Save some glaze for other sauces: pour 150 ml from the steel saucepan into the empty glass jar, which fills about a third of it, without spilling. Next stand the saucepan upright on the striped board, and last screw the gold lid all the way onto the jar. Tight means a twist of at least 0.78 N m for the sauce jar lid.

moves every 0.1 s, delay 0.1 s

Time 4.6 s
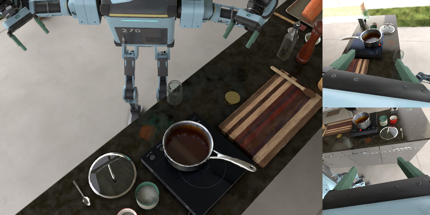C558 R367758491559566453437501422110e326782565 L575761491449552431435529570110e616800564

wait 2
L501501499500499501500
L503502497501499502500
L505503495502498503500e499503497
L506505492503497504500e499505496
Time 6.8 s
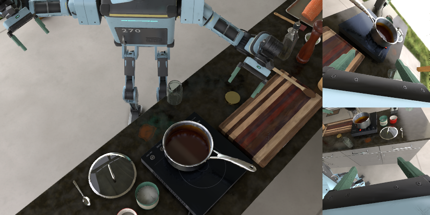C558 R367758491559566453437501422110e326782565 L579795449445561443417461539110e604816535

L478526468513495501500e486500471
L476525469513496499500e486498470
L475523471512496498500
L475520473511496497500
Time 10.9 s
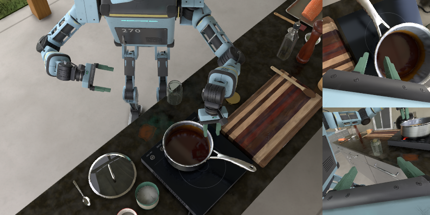C558 R445820484597525498497501400110e353835544 L549813409504594466401500488042e577792493

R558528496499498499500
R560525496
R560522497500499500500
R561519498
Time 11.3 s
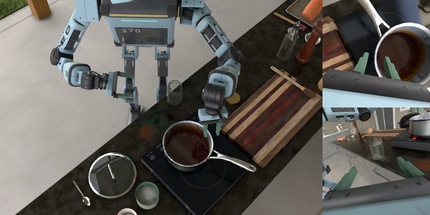C558 R467830482597523500500500400110e366842538 L549813409504594466401500488042e577792493

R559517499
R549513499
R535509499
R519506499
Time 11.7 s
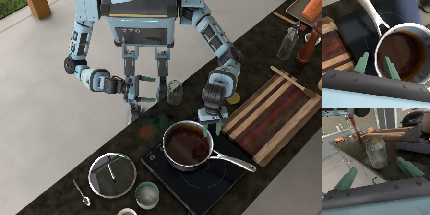C558 R492837482598522501501500400110e384848531 L549813409504594466401500488042e577792493

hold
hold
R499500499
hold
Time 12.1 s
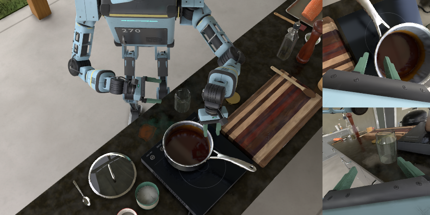C558 R497838481597522501501500400110e388849530 L549813409504594466401500488042e577792493

hold
R510501492500504500492e512503501 L500507498500500500494
R522502484500509500500 L500515496
R530503480500511500500 L500522494
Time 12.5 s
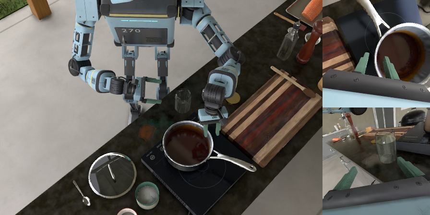C558 R498838480597522498498500400109e390849530 L549814409504594466401500487036e577792493

R533504479499511500500 L501525493
R535506484499507500500 L501525492
R536507489500504500500 L501524492
R536508493 L501521493
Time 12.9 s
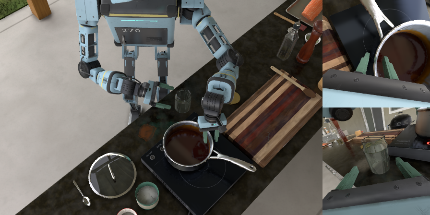C558 R512840472596522485484500401102e403851528 L549824406504594466401500487036e576796493

R534507494 L501518494
R527505496 L501513495
R519503497 L501510496
R510501498 L500506498
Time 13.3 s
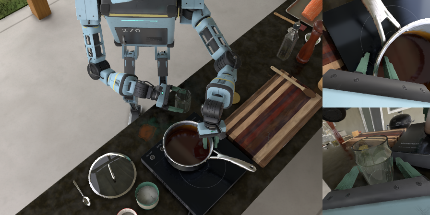C558 R526843469596522483483500401102e415849525 L549832403504594467401500488036e574798492

hold
hold
hold
R500501500500500500460 L500500500500500500464
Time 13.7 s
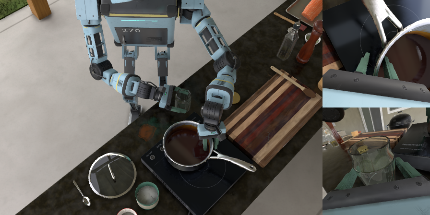C558 R529843468596522483483500402102e417848524 L549833403504594466401500488036e573799492

R500501500500500500460
R500500501500500500460
R500500501500500500460
R500500500500500500490
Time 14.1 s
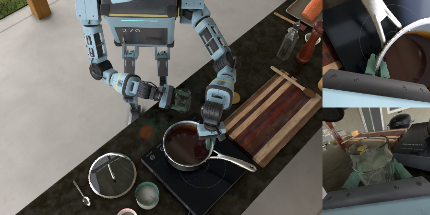C558 R529844469596522483483500402077e417849524 L549833403502594466401498488008e574799493

R500500500500500500490
R500500500500500500490 L501500500500500497500
hold
hold
